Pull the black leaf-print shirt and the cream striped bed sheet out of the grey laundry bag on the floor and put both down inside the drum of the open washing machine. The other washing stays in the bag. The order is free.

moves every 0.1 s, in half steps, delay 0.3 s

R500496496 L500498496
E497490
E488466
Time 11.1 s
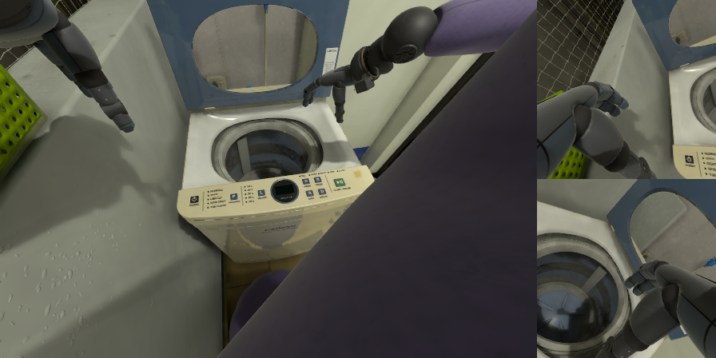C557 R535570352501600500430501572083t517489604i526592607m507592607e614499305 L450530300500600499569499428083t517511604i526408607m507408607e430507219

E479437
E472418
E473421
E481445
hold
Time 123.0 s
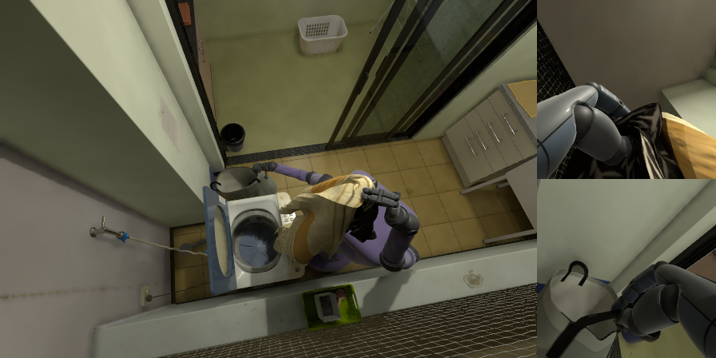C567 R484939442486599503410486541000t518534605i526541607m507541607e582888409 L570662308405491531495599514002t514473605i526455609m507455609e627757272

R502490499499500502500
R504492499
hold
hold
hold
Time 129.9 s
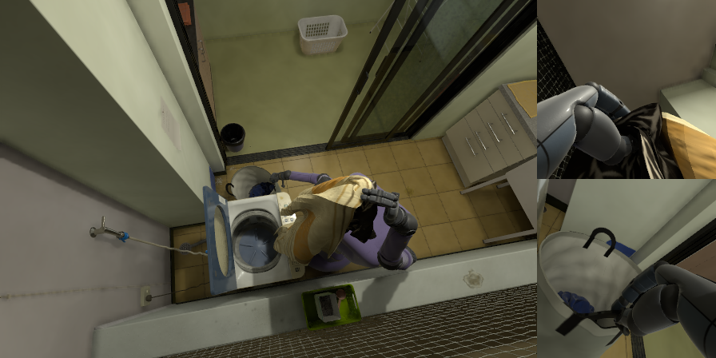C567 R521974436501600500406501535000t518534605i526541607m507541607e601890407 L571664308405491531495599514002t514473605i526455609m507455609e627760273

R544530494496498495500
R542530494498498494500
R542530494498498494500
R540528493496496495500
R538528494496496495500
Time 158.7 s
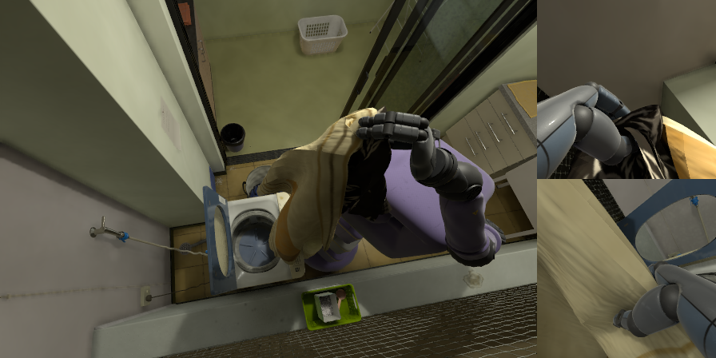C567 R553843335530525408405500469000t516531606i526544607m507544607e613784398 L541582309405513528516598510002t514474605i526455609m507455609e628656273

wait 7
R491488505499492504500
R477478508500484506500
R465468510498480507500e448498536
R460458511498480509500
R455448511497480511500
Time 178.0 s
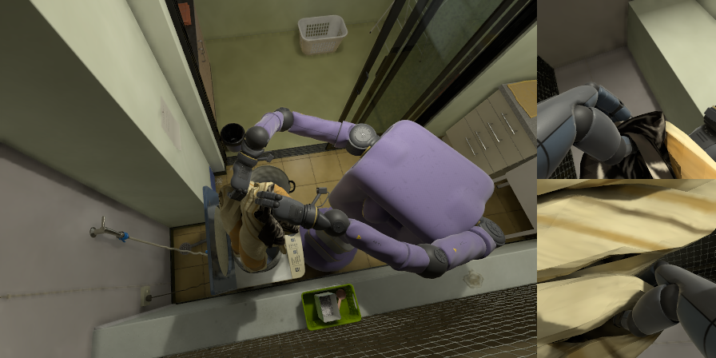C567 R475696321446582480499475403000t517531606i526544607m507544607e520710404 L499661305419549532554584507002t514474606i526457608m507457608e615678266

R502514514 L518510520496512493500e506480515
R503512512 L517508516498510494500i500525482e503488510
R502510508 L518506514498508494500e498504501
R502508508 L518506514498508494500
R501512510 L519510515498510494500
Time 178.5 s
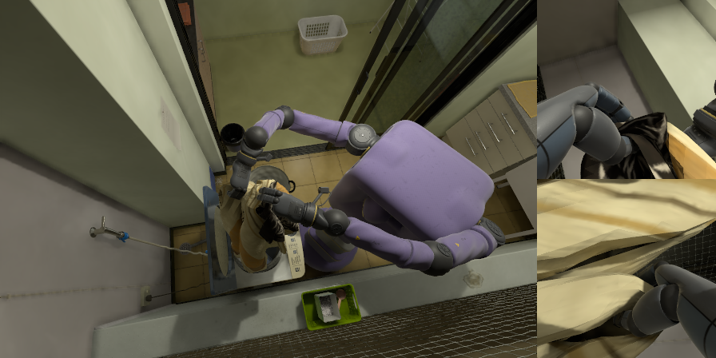C567 R474700324446582480499475403000t517531606i526544607m507544607e522712408 L500664309424554537558581501002t514474606i526457608m507457608e616674268

R500518515 L521512523496514493500
R499524519 L525514528495518489500
R499522519 L523514529495518489500
R500518515 L521512523496514493500e490514509
R503512510 L517508516497510497500e496502507
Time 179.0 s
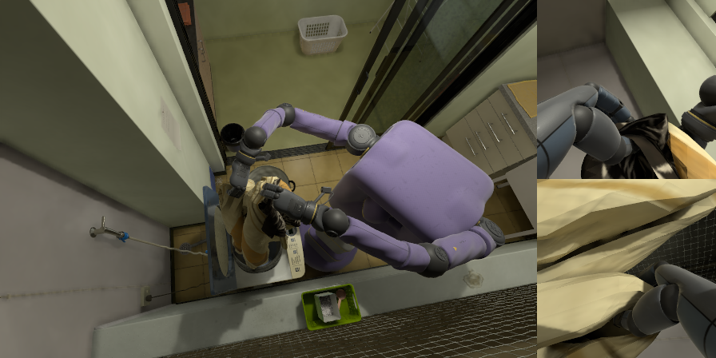C567 R473705327446582480499475403000t517531606i526544607m507544607e524713413 L503668314433560543564577491002t514474606i526457608m507457608e614680267

R505504505 L514500506499506498500
R506498500
hold
hold
hold
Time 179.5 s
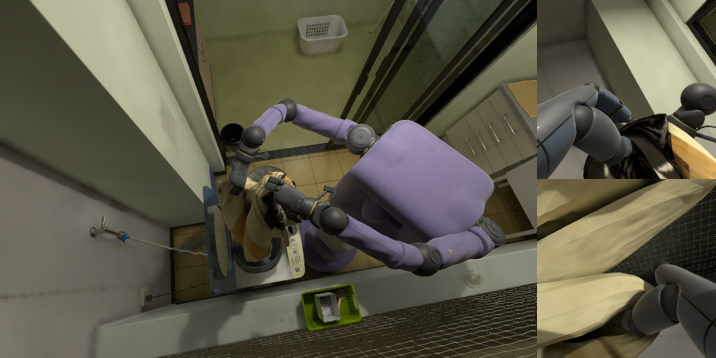C567 R472710330446582480499475403000t517531606i526544607m507544607e526713417 L505671319441565548566573483002t514474606i526457608m507457608e613682267

hold
hold
hold
hold
hold
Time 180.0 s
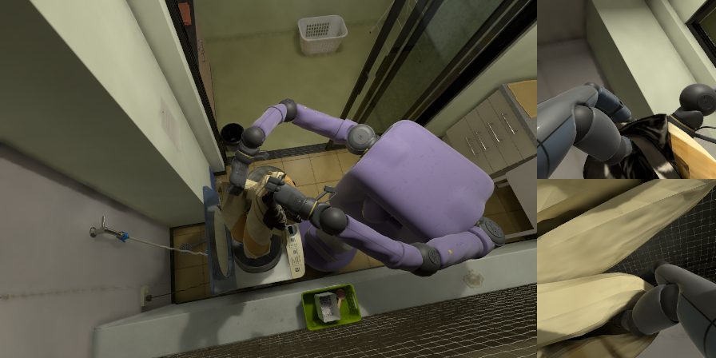C567 R472710330446582480499475403000t517531606i526544607m507544607e526713417 L505671319441565548566573483002t514474606i526457608m507457608e613682268

hold
hold
hold
R506496500 L508498500
R506502500e496510495 L508502500e495516505
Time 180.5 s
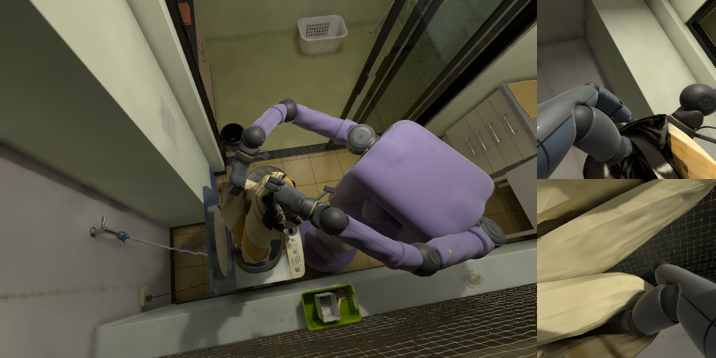C567 R472710330446582480499475403000t517531606i526544607m507544607e526713417 L505671319441565548566573483002t514474606i526457608m507457608e613682268

R506510500e496520493 L510508499e493528506
R504516501e495528491 L510516499e493538506
R504522501e495534491 L508522500e491544507
R506528500e496540493 L509530502e491550507
R506536500e496546493 L509536502e493554506
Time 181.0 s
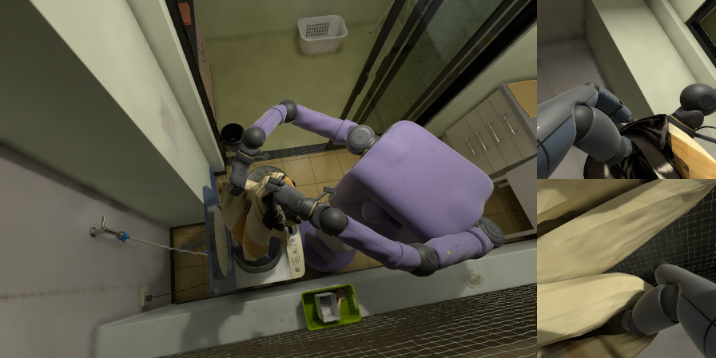C567 R472711330446582480499475403000t517531606i526544607m507544607e526715417 L505673319441565548566573483002t514474606i526457608m507457608e612685267

R506542500e498548494 L511542501e493558504
R506548500e499548498 L510546499e494560502
R506546500e499550498 L510548499e494562502
R506544500e498552494 L508544500e493558506
R506534500e496546493 L509534502e494548510
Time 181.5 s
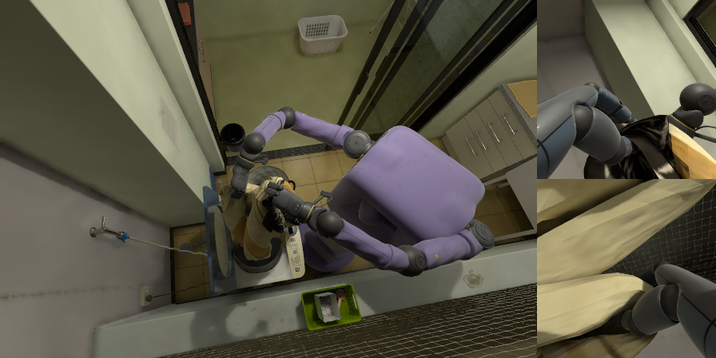C567 R471721330446582480499475403000t517531606i526544607m507544607e526726416 L505683319441565548566573483002t514474606i526457608m507457608e611698267

R506536500e496546493 L508536500e496548507
R504538501e496546493 L510536499e495550505
R506540500e496548495 L510540499e495550505
R506538500e496548493 L508540500e497546505
R506540500e496550493 L508540500e497546505
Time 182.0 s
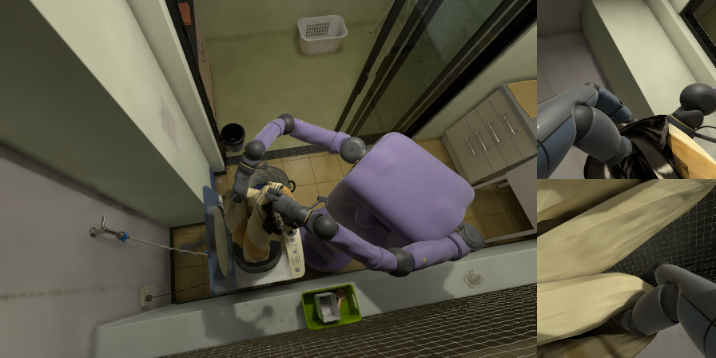C567 R472734330446582480499475403000t517531606i526544607m507544607e526739416 L505696319441565548566573483002t514474606i526457608m507457608e610713267

R504542501e496550493 L508540500e497548505
R504542499e496548495 L508540500e497550503
R506534498e496544493 L508534500e495544505
R506534500e496542495 L508536500e497542503
R506536500e496544495 L508536500e497544503
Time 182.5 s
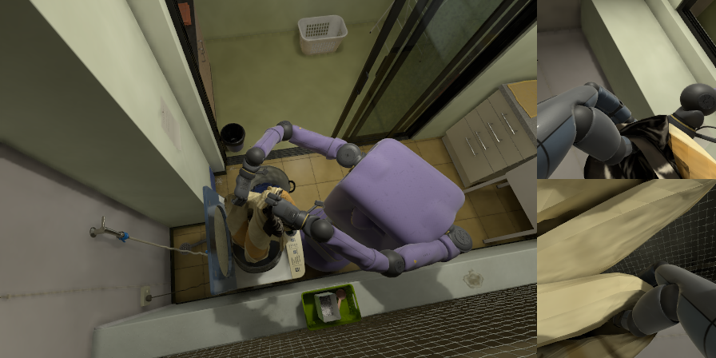C567 R472746330446582480499475403000t517531606i526544607m507544607e525752416 L505708319441565548566573483002t514474606i526457608m507457608e610726267

R504538501e496544495 L508536500e497544503
R504534501e496544493 L508534500e495544505
R506538500e496546495 L508538500e495546504
R506540500e496548495 L508542500e494550502
R504542501e496548495 L508542500e494550502
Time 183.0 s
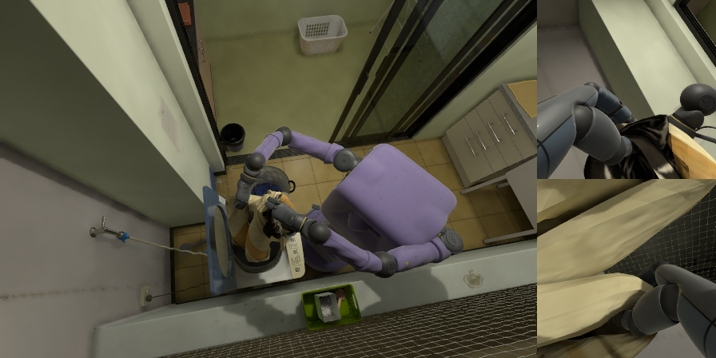C567 R471758330446582480499475403000t517531606i526544607m507544607e525763415 L505719319441565548566573483002t514474606i526457608m507457608e609738266

R504540501e496548495 L508540498e494550502
R504540501e496548493 L508540500e494550502
R504538501e496548493 L509538502e494548502
R506542500e496546495 L508540500e494550502
R506540500e496546495 L508540500e494550502
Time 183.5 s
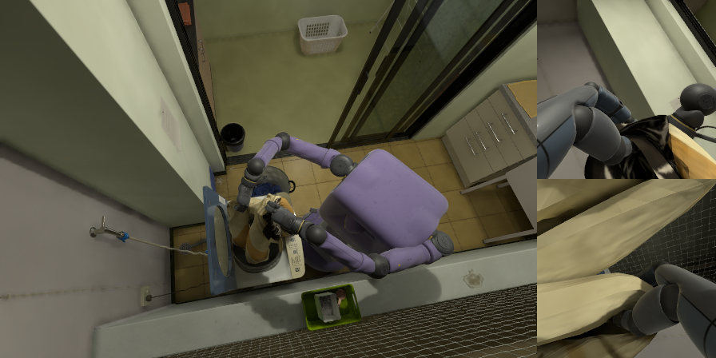C567 R471770330446582480499475403000t517531606i526544607m507544607e525776415 L505731318441565548566573483002t514474606i526457608m507457608e608751265

R504540501e496546495 L506542500e494552500
R504534499e496540495 L506534500e494544502
R506532498502500499500e495538495 L508530500e494540502
R506532500e495542495 L508532500e494544500
R504538501e497548497 L508538500e493548498
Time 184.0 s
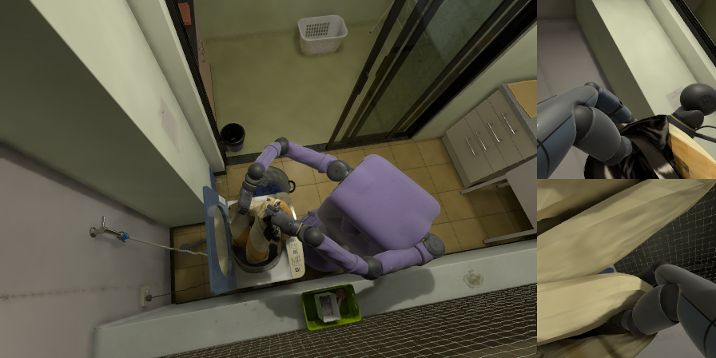C567 R471783330446582480499475403000t517531606i526544607m507544607e524790415 L505745319441565548566573483002t514474606i526457608m507457608e606767264

R504534501e498542499 L506534500e494544500
R504532501e498540499 L506532500e494542500
R507530502501500502500e498538499 L508530500e494540500
R506526500e495538497 L508526500e494536500
R504518501e492538492 L508518500e494530502
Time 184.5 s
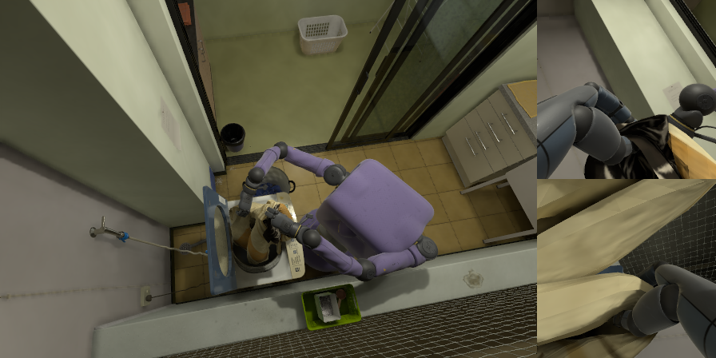C567 R471793330447582480499476403000t517531606i526544607m507544607e524801415 L505755318441565548566573483002t514474606i526457608m507457608e605779263

R504510501e493530491 L508510500e495520504
Re496518493 L509500502e498508507
R507496502
hold
hold
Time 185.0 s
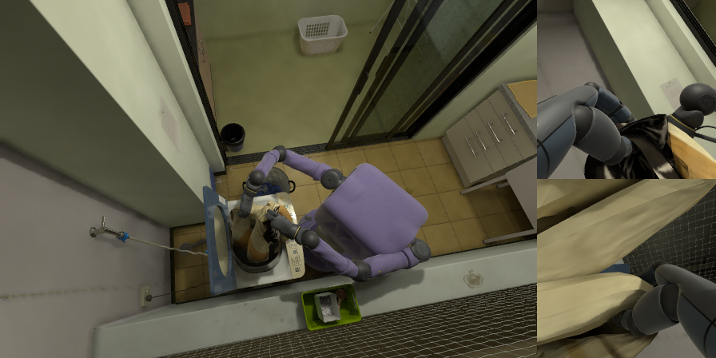C567 R471799330446582480499476403000t517531606i526544607m507544607e523808415 L505761318441565548567573483002t514474606i526457608m507457608e604785262

hold
hold
hold
hold
hold
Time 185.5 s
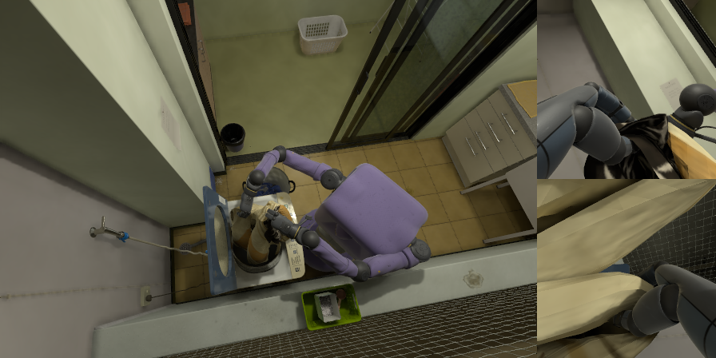C567 R472800330446582480499476403000t517531606i526544607m507544607e523808415 L506761319441565548566573483002t514474606i526457608m507457608e604786262

hold
hold
hold
hold
hold
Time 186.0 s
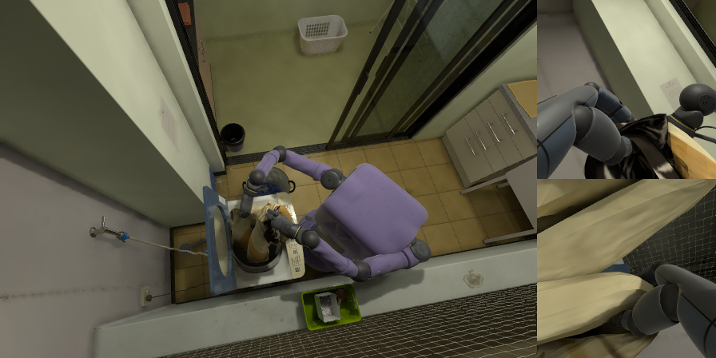C567 R472800330446582480499476403000t517531606i526544607m507544607e523808415 L506761319441565548566573483002t514474606i526457608m507457608e604786262

hold
hold
hold
hold
hold
hold
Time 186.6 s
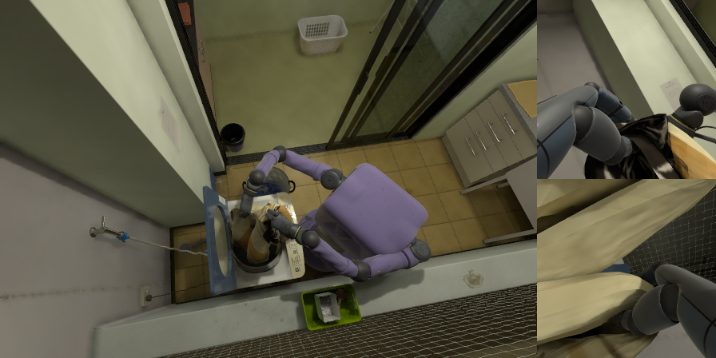C567 R472800330446582480499476403000t517531606i526544607m507544607e523808415 L506761319441565548566573483002t514474606i526457608m507457608e604786262

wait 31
R505492496 L505492496501496502500
R504488491 L501488489501492504500e503490495
R503484482 L496480480504488507500e508480492
R504480476 L492476473505484511500e507474490
R504478470 L489474470507478510500e509478493
R501474468 L488470466508476512500e507478496
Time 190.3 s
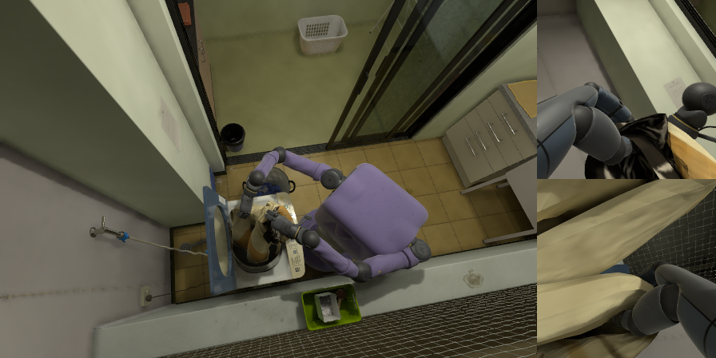C567 R471799329446582480499476403000t517531606i526544607m507544607e522808413 L505760317438564546566574486002t514474606i526457608m507457608e604785261

R501476468 L489470468506478513500e506484500
R503476472 L490472474506480513500e504486505
R503484481 L495480481505486509500e502494506
R503488489 L499486488504490505500e500496506
R505492495 L502492493
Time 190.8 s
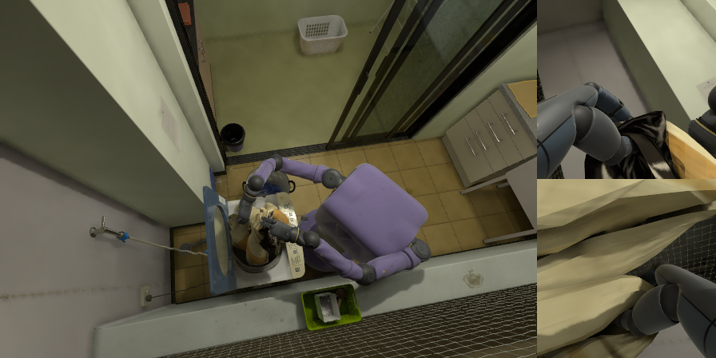C567 R471794320446582480499476403000t517531606i526544607m507544607e516810400 L499754308423553535558582503002t514474606i526457608m507457608e607779259

hold
L506494500501500502500
hold
hold
hold
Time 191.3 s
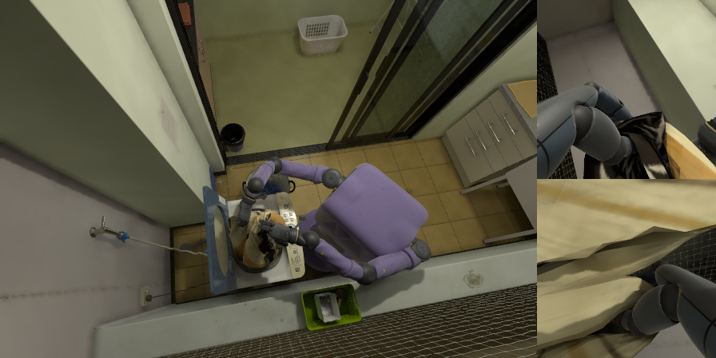C567 R470793318446582480499476403000t517531606i526544607m507544607e516809398 L498752306420551532556583507002t514474606i526457608m507457608e607778259

hold
R504496501
hold
hold
hold
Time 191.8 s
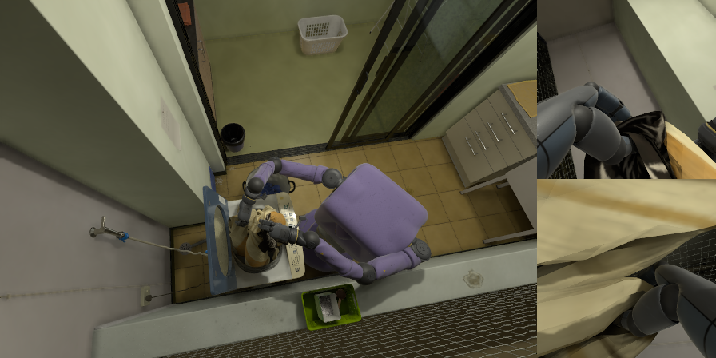C567 R471793318446582480499476403000t517531606i526544607m507544607e516809398 L498752306420551532556583507002t514474606i526457608m507457608e606778259

hold
E505488
E516462
E529429
E539402
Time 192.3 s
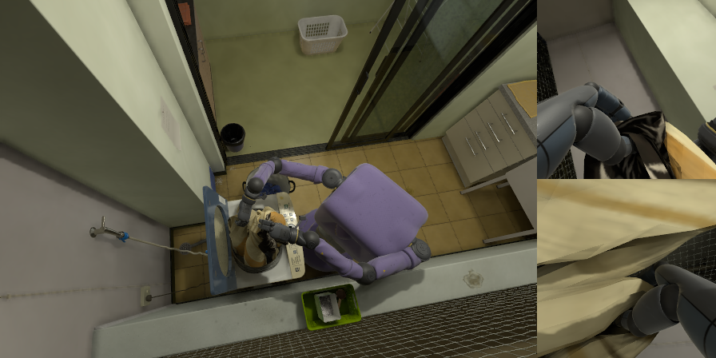C567 R470793318446582480499476403000t517531606i526544607m507544607e516809398 L498752306420551532556583507002t514474606i526457608m507457608e606778259

E543392
E539402
E528432
hold
hold
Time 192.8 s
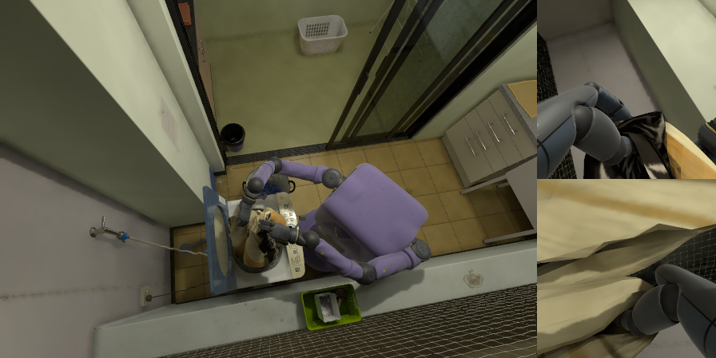C567 R470793318446582480499476403000t517531606i526544607m507544607e516809398 L498752306420551532556583507002t514474606i526457608m507457608e606778259

hold
hold
hold
hold
hold
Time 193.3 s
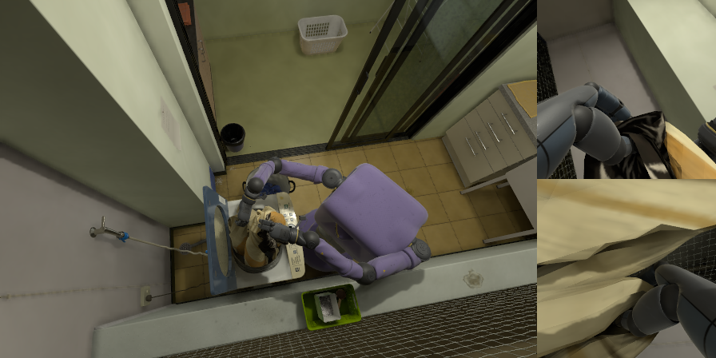C567 R470793318446582480499476403000t517531606i526544607m507544607e516809398 L498752306420551532556583507002t514474606i526457608m507457608e606778259

hold
hold
hold
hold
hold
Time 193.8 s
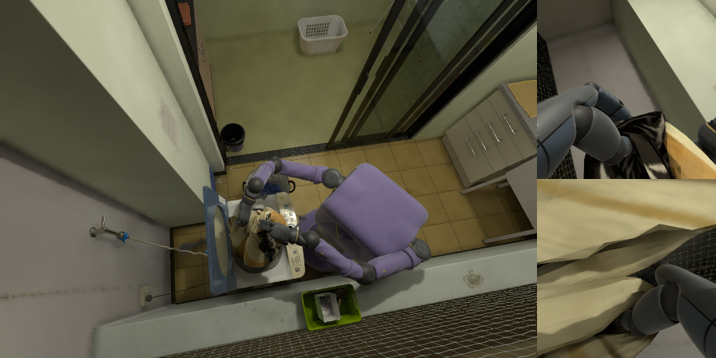C567 R470793318446582480499476403000t517531606i526544607m507544607e516809398 L498752306420551532556583507002t514474606i526457608m507457608e606778259

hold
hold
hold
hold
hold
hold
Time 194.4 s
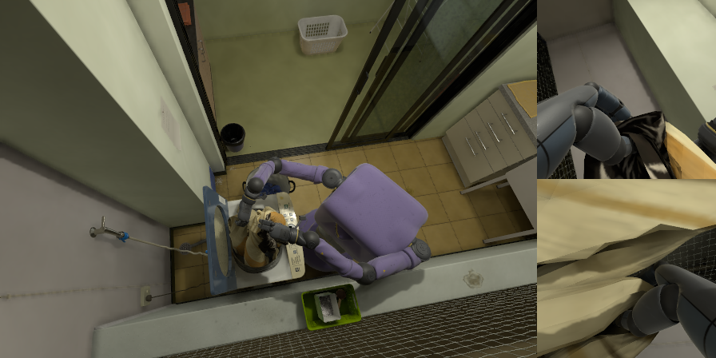C567 R470793318446582480499476403000t517531606i526544607m507544607e516809398 L498752306420551532556583507002t514474606i526457608m507457608e606778259

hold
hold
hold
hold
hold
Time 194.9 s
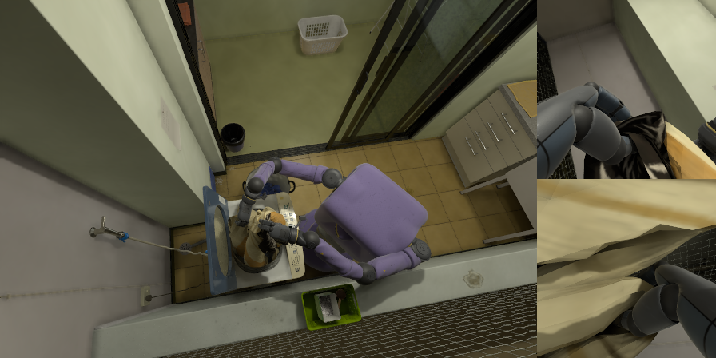C567 R470793318446582480499476403000t517531606i526544607m507544607e516809398 L498752306420551532556583507002t514474606i526457608m507457608e606778259

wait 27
R506506494502500498500
R509518484504498496500
R511532476506498494500
R513540470508498490500
R515550468510498488500
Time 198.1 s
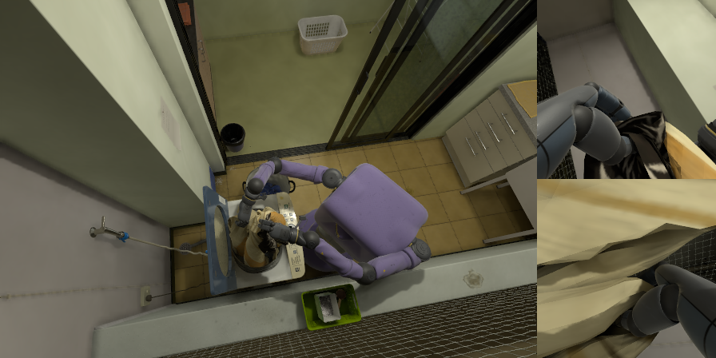C567 R471794318447583481499477403000t517531606i526544607m507544607e516810398 L498752306420551532556583507002t514474606i526457608m507457608e606778259

R517558463512498488500
R517568463514498488500
R519576463516498485500
R519582467515498483500
R519586469517500483500
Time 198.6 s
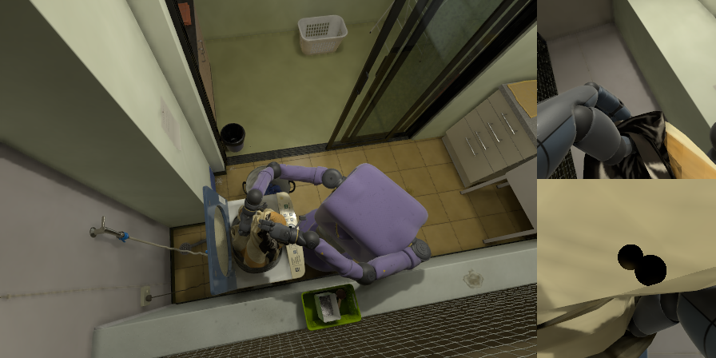C567 R474808309456589487499485401000t516531606i526544607m507544607e515814393 L498752306420551532556583507002t514474606i526457608m507457608e606778259

R517592475517502483500
R517598479520502485500
R516598487520504485500 L506494500
R516602491522504485500
R514604498522506485500
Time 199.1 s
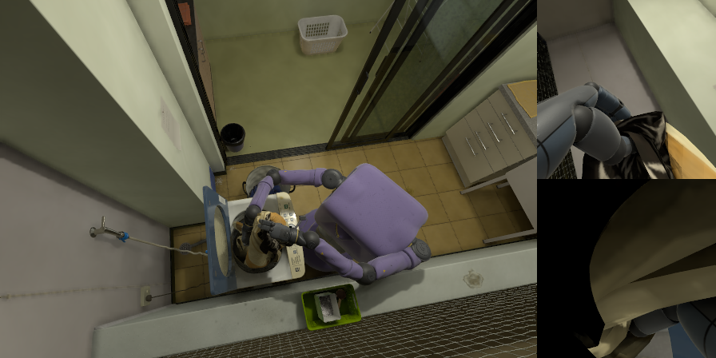C567 R478833302470596501498500400000t516531606i526544607m507544607e515821385 L498752306420551532556583507002t514474606i526457608m507457608e606778259

R514606502520508487500
R512606504520508489500
R510606508520508489500
R510606510518510491500
R508608514518512493500
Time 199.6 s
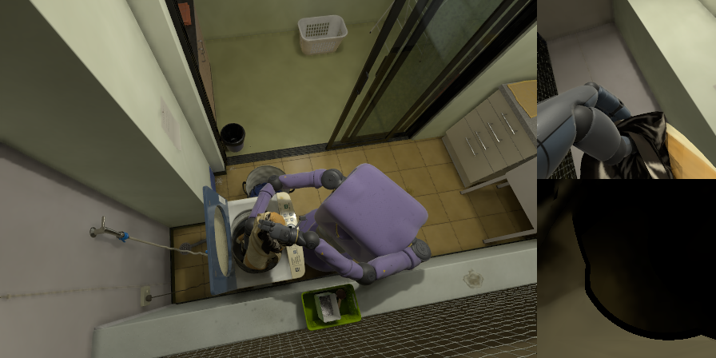C567 R481862301484597520495519402000t516531606i526544607m507544607e517829380 L498752306420551532556583507002t514474606i526457608m507457608e607778259

R509606516518512493500
R507604516516512495500
R505604518514512500500
R505602520512512502500
R505598520512512502500
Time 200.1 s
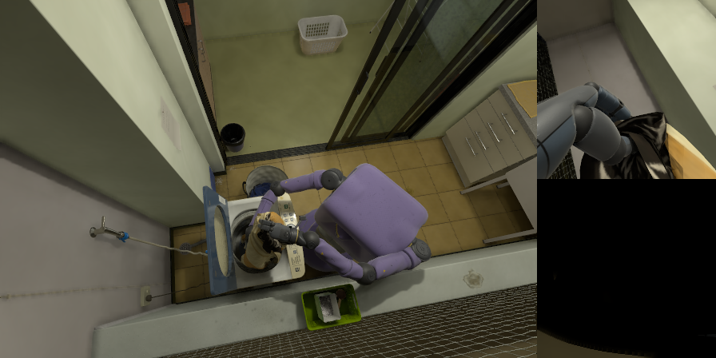C567 R483892305495593537488536408000t516531606i526544607m507544607e521838375 L498752306420551532556583507002t514474606i526457608m507457608e607778259

R505590518510512504500
R505584518510510506500
R505576518508510506500
R505566518506510506500
R505556516504510508500
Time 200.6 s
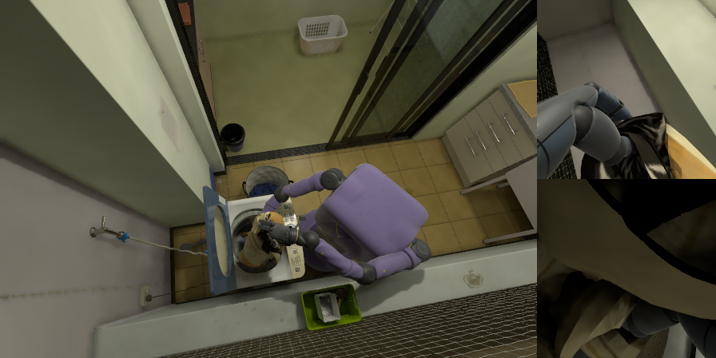C567 R483921311498588548476546414000t516531606i526544607m507544607e528848367 L498752306420551532556583507002t514474606i526457608m507457608e606778259

R504544514504508508500
R506532510504506506500
R504514506
hold
hold
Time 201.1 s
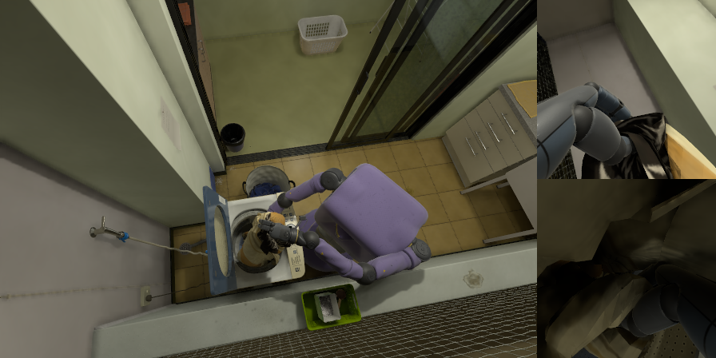C567 R483936315498586552468548419000t516531606i526544607m507544607e532851361 L498752306420551532556583507002t514474606i526457608m507457608e606778259

hold
hold
hold
hold
R502494500
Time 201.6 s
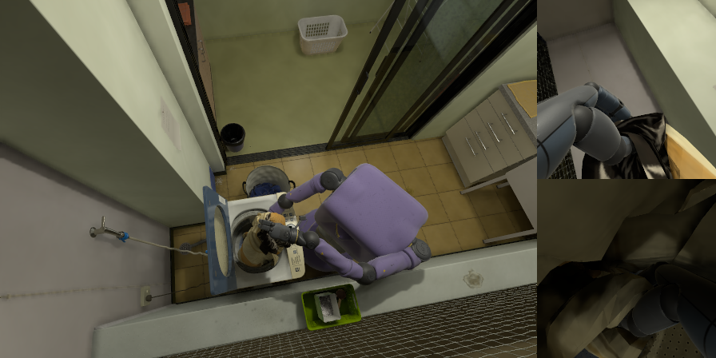C567 R483937315498585552467549419000t516531606i526544607m507544607e533852360 L498752306420551532556583507002t514474606i526457608m507457608e606778259

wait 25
E500499
E500487
E500463
E500435
E500418
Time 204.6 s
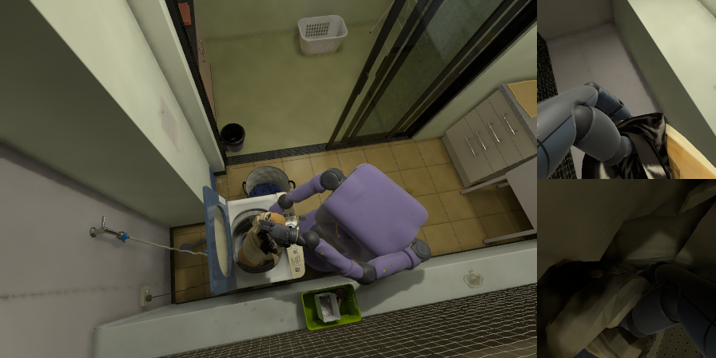C567 R483937315498585552467549419000t516531606i526544607m507544607e533852360 L498752306420551532556583507002t514474606i526457608m507457608e606778259

E500423
E500448
hold
hold
hold
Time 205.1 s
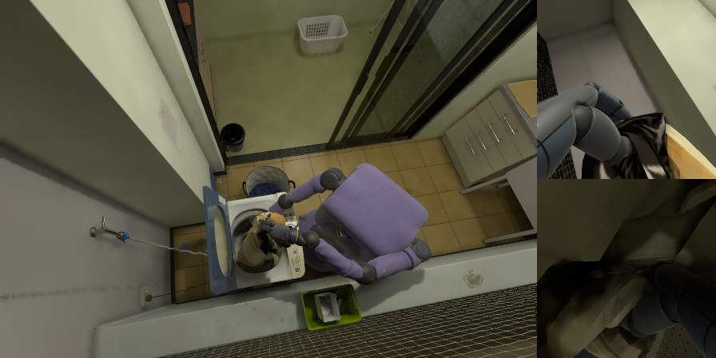C567 R483937315498585552467549419000t516531606i526544607m507544607e533852360 L498752306420551532556583507002t514474606i526457608m507457608e606778259

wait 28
Rt504533483i500480487m500489494
Rt501511497i500501499m500508502
Rt500475502i500532503m500529503
Rt500458498i500543501m500542501
Rt500455497i500539499m500543497
Rt500473495i500525496m500525496
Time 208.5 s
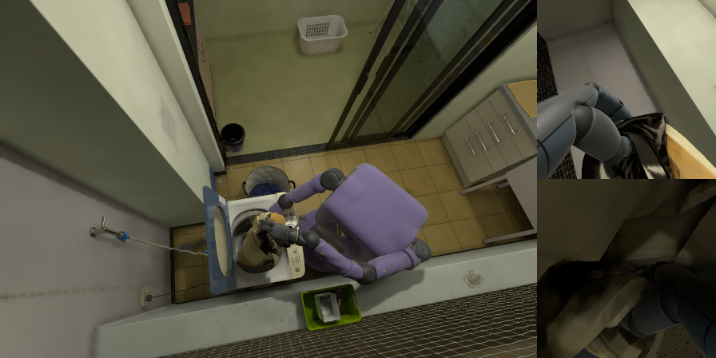C567 R483937315498585552467549419000t517531606i526544607m507544607e533852360 L498752306420551532556583507002t514474606i526457608m507457608e606778259

Rt500489497
Rt500497499
hold
hold
hold
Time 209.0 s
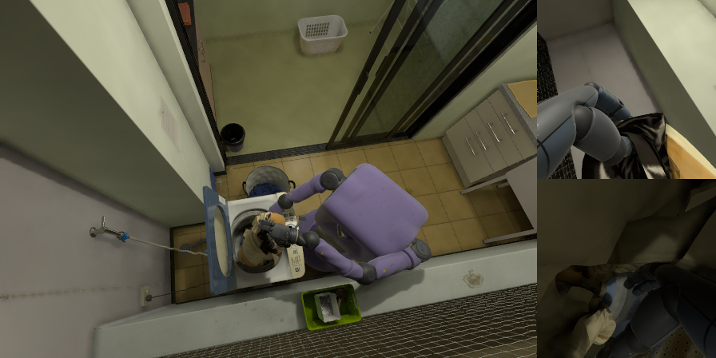C567 R483937315498585552467549419083t517490604i526591607m507591607e533852360 L498752306420551532556583507002t514474606i526457608m507457608e606778259

hold
hold
hold
hold
hold
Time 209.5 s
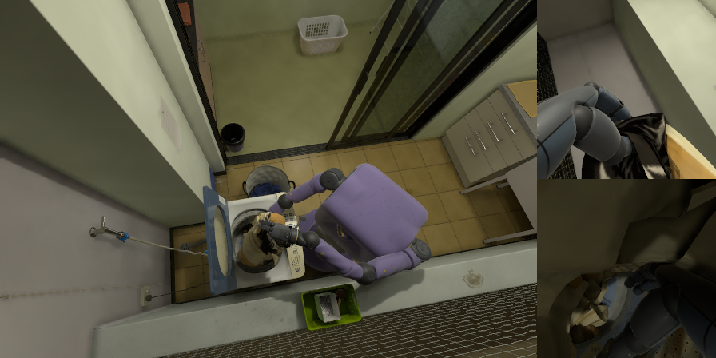C567 R483937315498585552467549419083t517489604i526592606m507592606e533852359 L498752306420551532556583507002t514474606i526457608m507457608e606778259

hold
hold
hold
hold
hold
